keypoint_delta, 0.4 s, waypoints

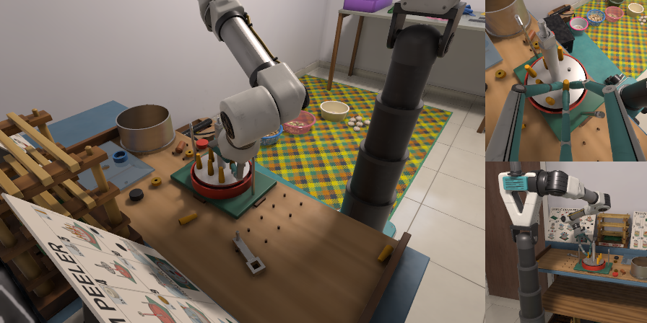R -32 459 606, -12 78 62, 93 31 -20, 10, tips 0 -13 198, 11 6 199, -8 4 198. Base. Camera 567, -1 60 80, 100 2 0

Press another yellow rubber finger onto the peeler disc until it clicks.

R499515496509500503490494507t500507498i493492497m501499500 B500500500
